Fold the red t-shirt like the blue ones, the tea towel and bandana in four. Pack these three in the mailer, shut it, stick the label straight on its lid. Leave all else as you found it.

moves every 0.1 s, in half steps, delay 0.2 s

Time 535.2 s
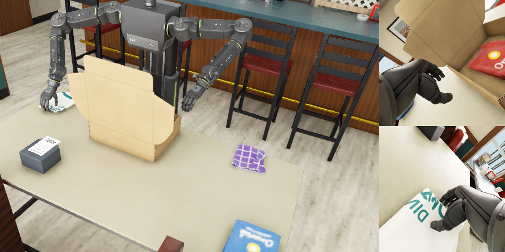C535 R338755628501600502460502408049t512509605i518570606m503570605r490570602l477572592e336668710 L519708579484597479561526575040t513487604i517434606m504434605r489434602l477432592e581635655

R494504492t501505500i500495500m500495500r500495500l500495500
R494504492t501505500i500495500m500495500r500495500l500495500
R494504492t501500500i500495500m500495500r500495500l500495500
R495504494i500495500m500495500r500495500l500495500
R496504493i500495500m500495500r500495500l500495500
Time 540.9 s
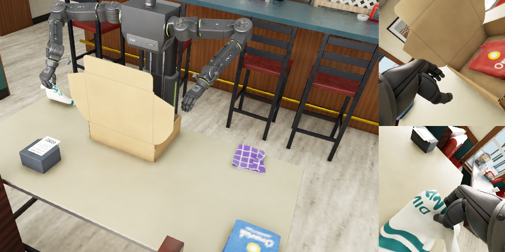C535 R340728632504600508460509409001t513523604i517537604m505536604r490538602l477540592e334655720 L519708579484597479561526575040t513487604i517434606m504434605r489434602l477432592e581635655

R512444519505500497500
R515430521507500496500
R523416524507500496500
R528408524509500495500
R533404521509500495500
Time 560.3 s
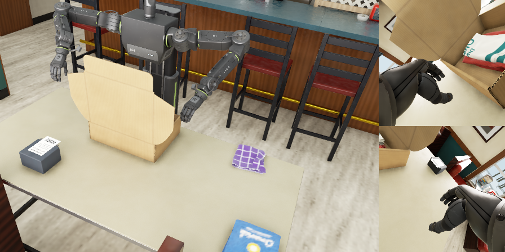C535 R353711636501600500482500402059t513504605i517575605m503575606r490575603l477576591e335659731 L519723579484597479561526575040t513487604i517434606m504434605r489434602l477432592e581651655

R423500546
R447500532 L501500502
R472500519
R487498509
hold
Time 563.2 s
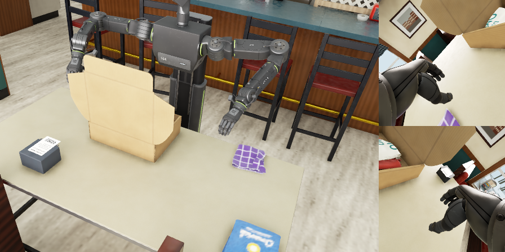C535 R381711627501600500484500401059t513504605i517575605m503575606r490575603l477576591e388665724 L566723558484597480561526575040t513487604i517434606m504434605r489434602l477432592e629651634

B500531499
B500519500
hold
hold
hold
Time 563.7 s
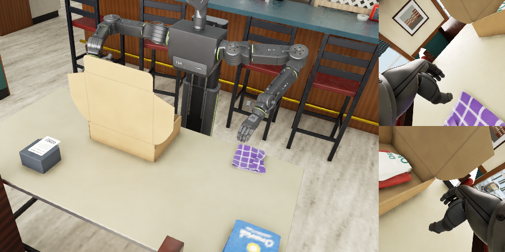C535 R399711619500600500484500401059t513504605i517575605m503575606r490575603l477576591e406665717 L584723549483597480561526575040t513487604i517434606m504434605r489434602l477432592e647651626

hold
hold
hold
hold
hold
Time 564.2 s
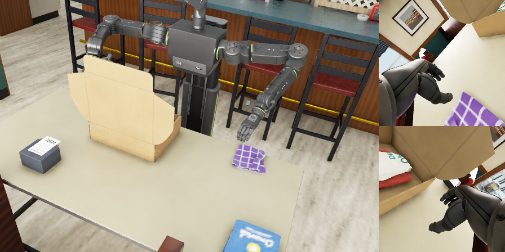C535 R399711619501600500484500401059t513504605i517575605m503575606r490575603l477576591e406665716 L584723550484597480561526575040t513487604i517434606m504434605r489434602l477432592e647651626

L499500503500504500500t500501500i500499500m500499500r500499500l500499500
L502504504501508497500t500505500i500495500m500495500r500495500l500495500
L503508505501514497500
L505512502502516495500e484460468
L504516503501520493500i500499500e493492481
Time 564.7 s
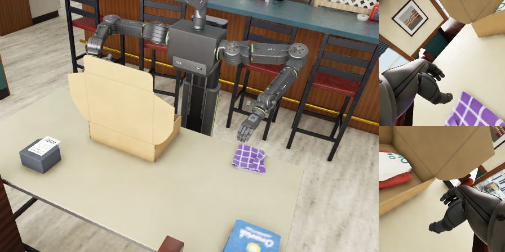C535 R399711619501600500484500401059t513504605i517575605m503575606r490575603l477576591e406665716 L584723550484597480563526573045t513489604i517431606m504432605r489432602l477429592e646648624

L502520504501528493500e506538499
L499524507503538492500e512564505
L496526511503546492500
L498528510504548491500
L498530510504548489500
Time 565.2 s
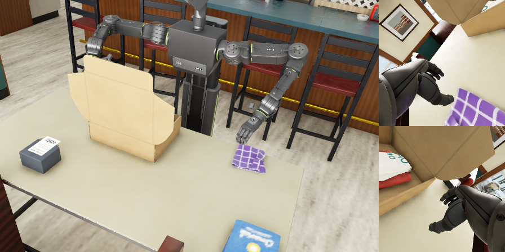C535 R399711619501600500484500401059t513504605i517575605m503575606r490575603l477576591e406665717 L585727550486598484574521564050t513492604i517429606m504430605r489429602l477427592e646650622

L500530509504548489500
L500530509504548489500
L502530508504548489500
L502530508504548489500
L503532510504546489500
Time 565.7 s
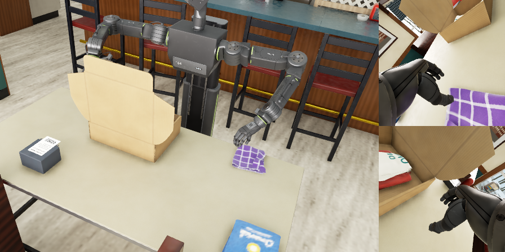C535 R399711619501600500484500401059t513504605i517575605m503575606r490575603l477576591e406665717 L584733552489599491592514536050t513492604i517429606m504430605r489429602l477427592e645658618

L503532510504546489500
L503532510504546489500
L502532508503546487500
L502532508503546487500
L502530508504544489500
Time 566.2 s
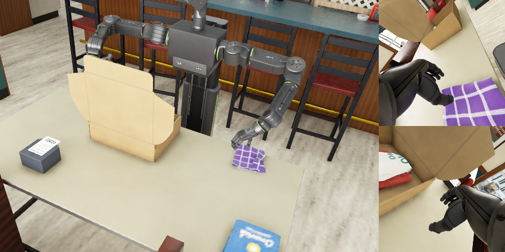C535 R399711619501600500484500401059t513504605i517575605m503575606r490575603l477576591e406665717 L585740554494600496600507505050t513492604i517429606m504430605r489429602l477427592e643662611

L502526508504540489500
L501520506503530492500
L500512504501522493500
L500506504
hold
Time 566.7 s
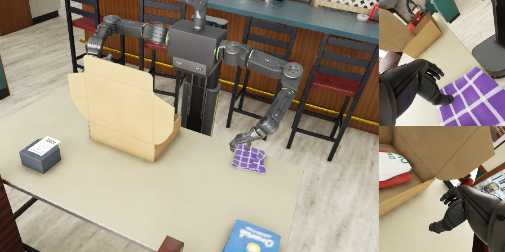C535 R399711619501600500484500401059t513504605i517575605m503575606r490575603l477576591e406665717 L585746555500600499597500476050t513492604i517429606m504430605r489429602l477427592e639666604

L501500502
hold
hold
L501504502
L502510504
L501520506
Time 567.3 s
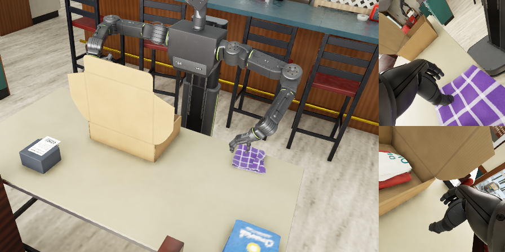C535 R399711619501600500484500401059t513504605i517575605m503575606r490575603l477576591e406665717 L585747555502600499596498471050t513492604i517429606m504430605r489429602l477427592e638667602

L501530506
L502538508
L504540507
L504532507
L503524505
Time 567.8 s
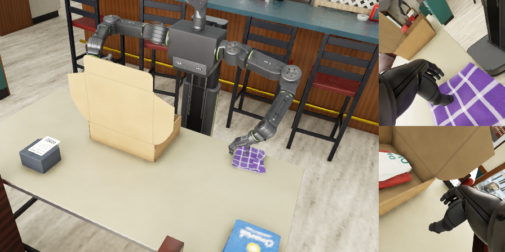C535 R399711619501600500484500401059t513504605i517575605m503575606r490575603l477576591e406665717 L586752556502600499596498471050t513492604i517429606m504430605r489429602l477427592e637668601

hold
hold
hold
L497502504t500496500i500502500m500503500r500503500l500503500
L495502503t500494500i500505500m500505500r500505500l500505500
L493502504l500505500
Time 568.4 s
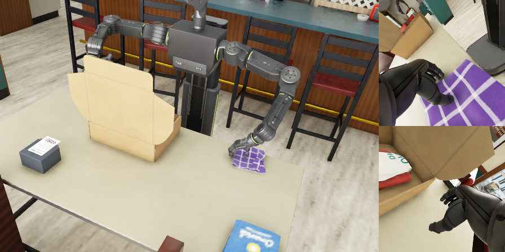C535 R399711619501600500484500401059t513504605i517575605m503575606r490575603l477576591e406665717 L586755557502600499596498471050t513492604i517430606m504430605r489429602l477427592e636670601

L491502505t500495500i500505500m500505500r500505500l500505500
L493502504t500495500i500505500m500505500r500505500l500505500
L493502504i500505500m500505500r500505500l500505500
L493502504t500496500i500505500m500505500r500505500l500505500
L493502504t500495500i500505500m500505500r500505500l500505500
